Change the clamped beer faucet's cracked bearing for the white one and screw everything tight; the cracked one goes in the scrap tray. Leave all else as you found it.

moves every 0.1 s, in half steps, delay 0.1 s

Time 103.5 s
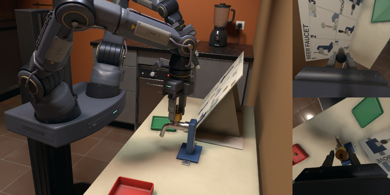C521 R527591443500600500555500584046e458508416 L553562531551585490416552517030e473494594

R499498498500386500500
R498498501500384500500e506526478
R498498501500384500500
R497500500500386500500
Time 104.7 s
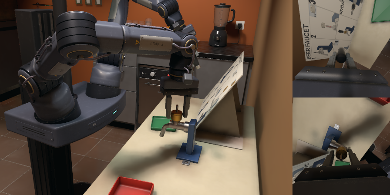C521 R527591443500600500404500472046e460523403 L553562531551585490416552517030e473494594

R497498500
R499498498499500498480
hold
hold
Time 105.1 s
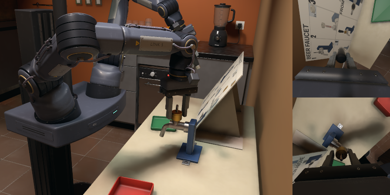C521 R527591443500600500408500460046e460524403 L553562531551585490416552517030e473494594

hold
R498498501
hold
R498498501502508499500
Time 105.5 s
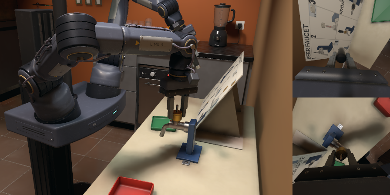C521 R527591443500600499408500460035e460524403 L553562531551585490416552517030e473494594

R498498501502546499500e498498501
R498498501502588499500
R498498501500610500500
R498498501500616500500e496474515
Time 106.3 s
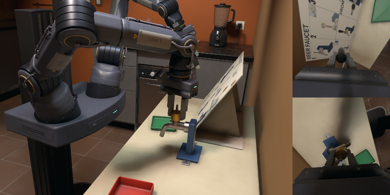C521 R527591443500600500431500573035e459517408 L553562531551585490416552517030e473493594

R498498501500616500500
R498498501499616498500e497478520
R498498501500616500500
R498498501500614500500
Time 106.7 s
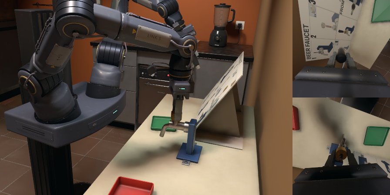C521 R527591443500600500506500600035e458512412 L553562531551585490416552517030e473494594

R498498501500618500500
R498498501500616500500e498482524
R498498501500616500500
R498498501500616500500
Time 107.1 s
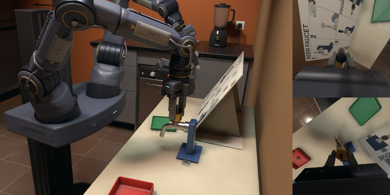C521 R527592443500600500577500564035e458507417 L553562531551585490416552517030e473494594

R498498501500616500500e501482524
R498498501500618500500
R498498501500614500500
R498498501500614500500
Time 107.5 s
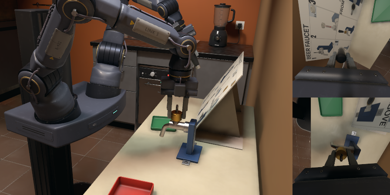C521 R527592443500600500599500486035e457503422 L553562531551585490416552517030e473494594

R498498501500614500500e501488524
R498498501500608500510
R498498501500568500500
R498498501500528500500
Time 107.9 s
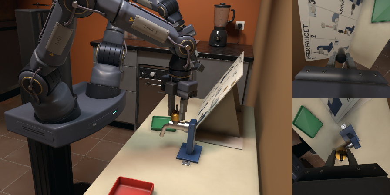C521 R527592443500600500561500421035e457500427 L553562531551585490416552517030e473494594

hold
hold
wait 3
R496500498
hold
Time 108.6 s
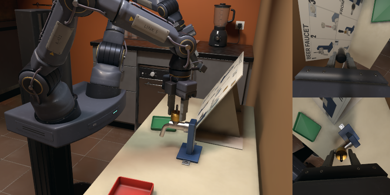C521 R527592443500600500557500418045e457500428 L553562531551585490416552517030e473494594

hold
hold
R497498500500454500500
R498498501500408500500
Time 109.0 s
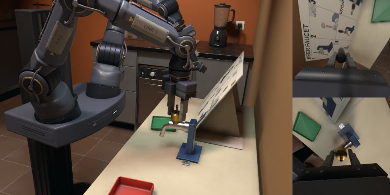C521 R527592443500600500559500419045e457500428 L553562531551585490416552517030e473494594

R497500500500384500500e503518468
R497500500500388500500
R497500500500386500500
R498498501500384500500
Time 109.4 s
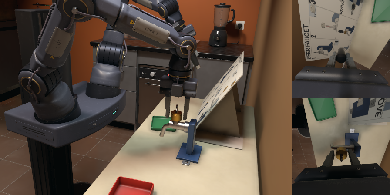C521 R527592443500600500599500485045e457503423 L553562531551585490416552517030e473494594

R497498500500382500500e503522470
R497498500500384500500
R497500500500386500500
R498500501500388500500
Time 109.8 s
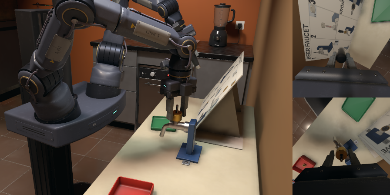C521 R527592443500600500578500563045e458506418 L553562531551585490416552517030e473494594

R497500500500384500500e504526472
R497498500500386500500
R497498500500384500500
R498498501500384500500
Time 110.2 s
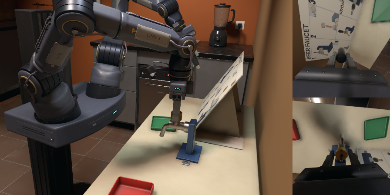C521 R527592443500600500507500600045e458511413 L553562531551585490416552517030e473494594

R499498498500384500500e507528475
R497500500500386500500
R497500500500386500500
R498500501500384500500e506528481
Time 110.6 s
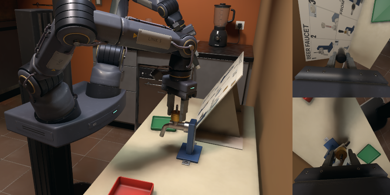C521 R527592443500600500431500573045e459516408 L553562531551585490416552517030e473493594

R498498501500386500500
R497500500500386500500
R498498501500386500500e505528484
R497500500500394500500
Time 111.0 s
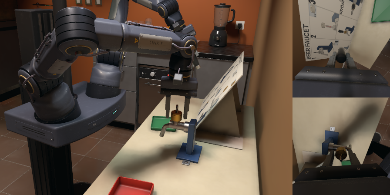C521 R527592443500600500400500500045e460521405 L553562531551585490416552517030e473494594

R499498498499432498500
R497498500499472498500
hold
R498500501500500500480
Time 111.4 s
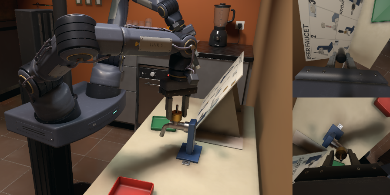C521 R527592443500600500409500460045e460524403 L553562531551585490416552517030e473494594

hold
hold
hold
hold
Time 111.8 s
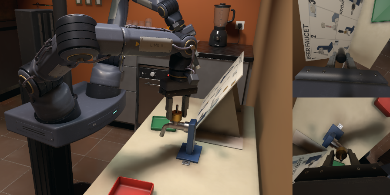C521 R527592443500600500408500460037e460524403 L553562531551585490416552517030e473494594

hold
R497498500500508500500
R497498500500544500500
R497498500500586500500e496486508
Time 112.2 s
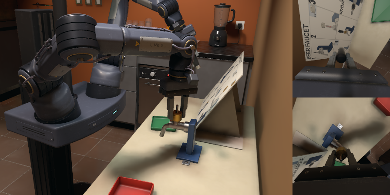C521 R527592443500600500407500464035e460524403 L553562531551585490416552517030e473494594

R497498500500608500500
R497498500500612500500
R497498500500612500500e496476515
R497498500500612500500
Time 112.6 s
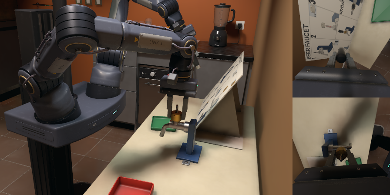C521 R527592443500600500407500537035e460520406 L553562531551585490416552517030e473494594

R497498500500614500500
R497498500500614500500e494476519
R497498500500612500500
R496498501500614500500
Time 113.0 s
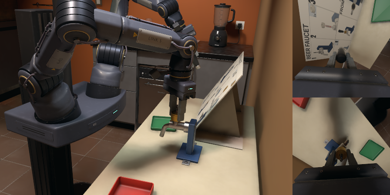C521 R527592443500600500463500593035e459515409 L553562531551585490416552517030e473494594

R496498501500612500500e497478520
R496498501500612500500
R496498501500612500500
R496498501500612500500e499482523
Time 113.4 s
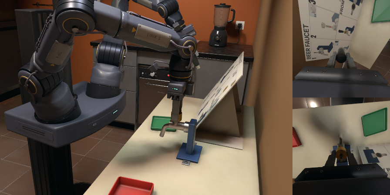C521 R527592443500600500541500591035e458510414 L553562531551585490416552517030e473494594

R496498501500614500500
R496498501500612500500
R496498501500612500500
R496498501500612500500e501486522
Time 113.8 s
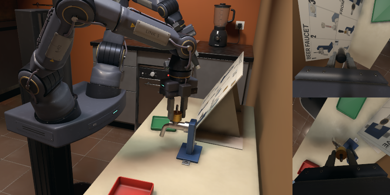C521 R527592443500600500594500533035e457506419 L553562531551585490416552517030e473494594

R496498501500610500500
R496498501500612500500
R497498500500602500500
R497498500500592500500
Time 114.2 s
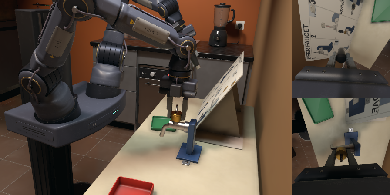C521 R527592443500600500590500457034e457502424 L553562531551585490416552517030e473494594

R497498500500576500500
R497498500500562500521e500496510
R497498500500536500500
R497498500500516500500
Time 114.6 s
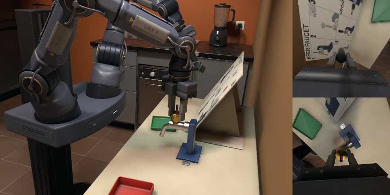C521 R527592443500600500560500420036e457500428 L553562531551585490416552517030e473494594

hold
hold
hold
R498500501
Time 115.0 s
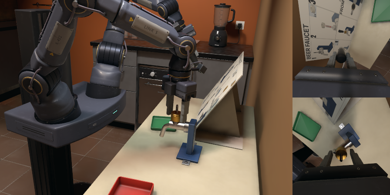C521 R527592443500600500557500418056e457500428 L553562531551585490416552517030e473494594

hold
hold
hold
R497476500 L491498477498498504500
R496450498 L484500452499494508500
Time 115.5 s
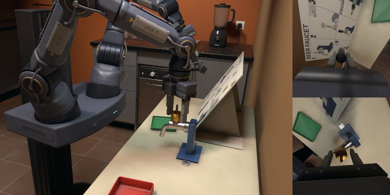C521 R527592443500600500557500418056e457500428 L553562531551585490416552517030e473494594

R492426489498500497500 L477500422498490514500
R482420476495500494500 L471500404498488517500
R462442449489500488500 L467498392496486518500
R440472422482500483500 L467498388494486519500
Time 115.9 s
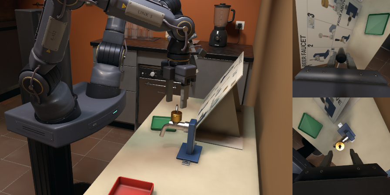C521 R525578440503600498557496418056e451496429 L548562514543590492410543510030e474486578

R430490405480500480500 L467500388495484521500e500476368
R431492407482500479500 L467500388495486521500
R432494408482500479500 L468500389497486520500
R433494410480500480500 L469500391498484521500
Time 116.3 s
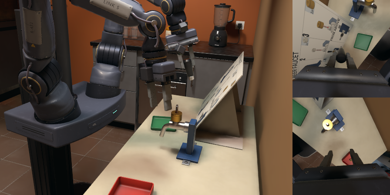C521 R511575421517597484555477420056e431489428 L541562491530595494404530499030e474481552

R433492410480500480500 L470500393500484520500
R431492407479500478500 L468500389500484520500
R434492414480500480500 L467502392499484518500
R440492422482500483500 L467502392499484518500
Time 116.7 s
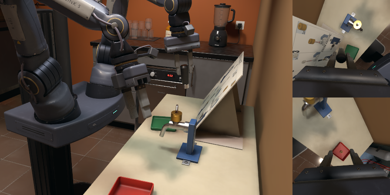C521 R497574402531590470550458425056e412486431 L534563468516599498402515487030e475484530

R453492440485500486500 L472506399500486517500
R466494458490500490500 L475510409500486517500
R482496479495500494500 L479512428501488514500
L485510449500492510500
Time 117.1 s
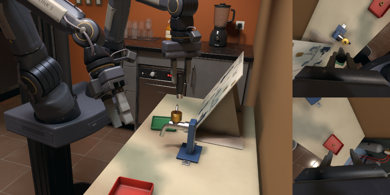C521 R488573390539584463546447429056e401485435 L528564447503600500403503477030e479492511

L492504476499496506500
hold
L500498503
hold
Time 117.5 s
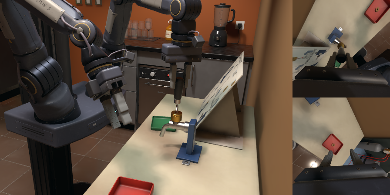C521 R488573390540584462546446429056e400485436 L527566442500600500403500474030e481496505

hold
R498498501
L501498504
L500498507
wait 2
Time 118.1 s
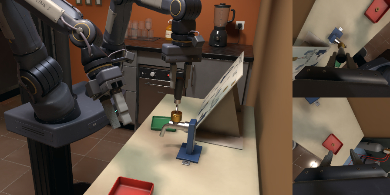C521 R487573390540584462546446429056e400485436 L527566443500600500403500474030e481496505

L500498503
hold
L500504503
L500514503
L500522503
L500520503
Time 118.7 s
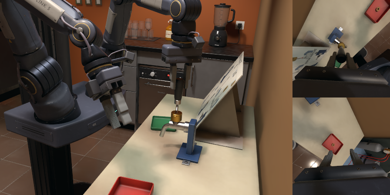C521 R487573390540584462546446429056e400485436 L527567443500600500403500474030e481496505

L498512501
hold
L500502503
hold
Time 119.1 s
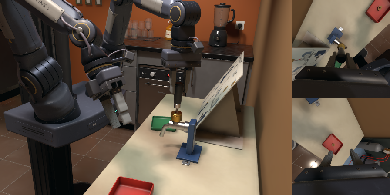C521 R487573390540584462546446429056e400485436 L527570443500600500403500474030e481497504

hold
L500502503500546500500
L500502503500592500500
L500502503500616500500
L500502503500618500500
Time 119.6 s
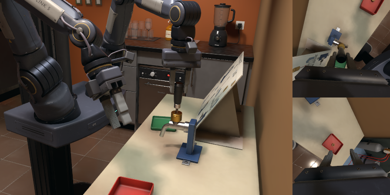C521 R487573390540584462546446429056e400485435 L527570443500600500400500504030e483496506

L500502503500618500500
L500502503500618500500
L500502503500620500500
L500502503500616500500
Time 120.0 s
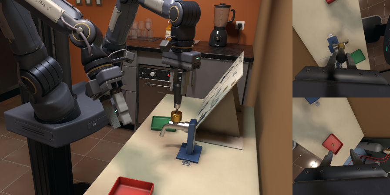C521 R487573390540584462546446429056e400485435 L527570443500600500436500577030e488496509

L500502503500618500500
L500502503500618500500
L500502503500616500500
L500502503501618502500
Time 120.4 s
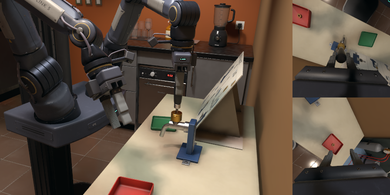C521 R487573390540584462546446429056e400485435 L527570443501600500514500599030e493497512

L500502503501618502500
L500502503500620500500
L500502503500618500500
L500502503500618500500
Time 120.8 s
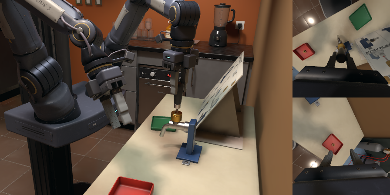C521 R487573390540584462546446429056e400485435 L527570443500600500582500557030e498498515

L500502503500618500500
L500502503500620500500
L500502503500618500500
L500502503500620500500
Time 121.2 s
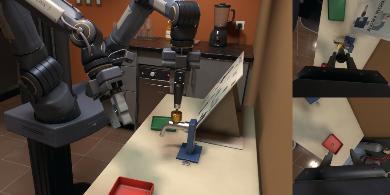C521 R487573390540584462546446429056e400485436 L527570443500600500598500478030e503500517

L500502503500618500500
L500502503500620500500
L500502503500620500500
L500502503500618500500
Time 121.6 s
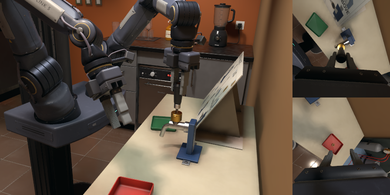C521 R487573390540584462546446429056e400485436 L527570443500600500548500413030e508502519

L500502503500620500500
L500502503500618500500
L500502503500616500500
L500502503500612500500
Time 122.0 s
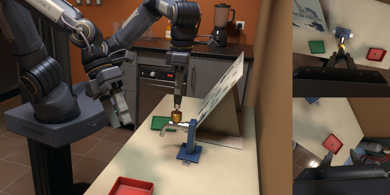C521 R487573390540584462546446429056e400485436 L527570443500600500469500405030e513505520

L500502503500572500500
hold
hold
hold
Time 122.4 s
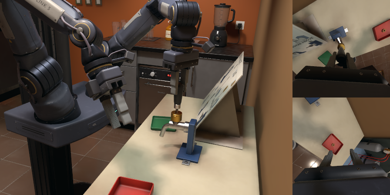C521 R487573390540584462546446429056e400485436 L527570443500600500425500434030e515507520

L500502503500500500511
hold
hold
hold
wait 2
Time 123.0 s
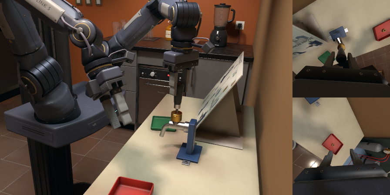C521 R488573390540584462546446429056e400485436 L527571443500600500425500434041e515508520

L500498503500476500500
L500498503500432500500
L498498501500398500500
L497496502502386499500
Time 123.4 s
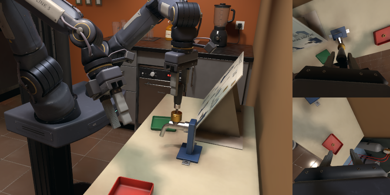C521 R488573390540584462546446429056e400485436 L527571443500600500440500420041e514507520

L500498503500382500500
L498498501499384498500
L500498503500384500500
L497498502500382500500
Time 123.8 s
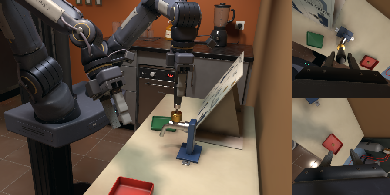C521 R487573390540584462546446429056e400485436 L527571443500600500517500401041e510503519

L500498503500384500500
L498498504500386500500
L500498503500386500500
L498498501500386500500
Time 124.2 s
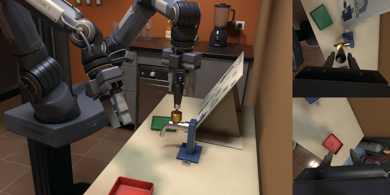C521 R487573390540584462546446429056e400485436 L527570443500600500585500447041e505501517

L498498501500384500500
L500498503500382500500
L498498504500384500500
L498498504500386500500
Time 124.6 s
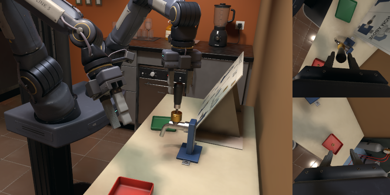C521 R487573390540584462546446429056e400485436 L527570443500600500596500526041e500499515

L500498503500386500500
L500498503500382500500
L498498501500384500500
L498498504500384500500
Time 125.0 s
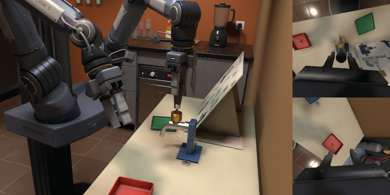C521 R487573390540584462546446429056e400485436 L527570443500600500547500588041e495497513

L500498503499384498500
L500498503500384500500
L497498502500386500500
L500498503500386500500
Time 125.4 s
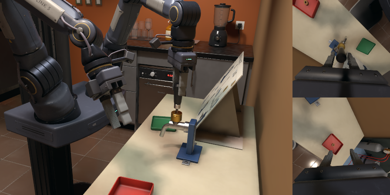C521 R487573390540584462546446429056e400485436 L527570443500600500466500594041e490496510

L500498503500410500500
L500498503500454500500
hold
hold
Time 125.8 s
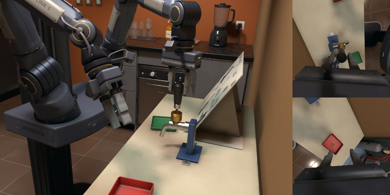C521 R487573390540584462546446429056e400485436 L527570443500600500418500557041e486496508

L500498503500502500481
hold
hold
hold
hold
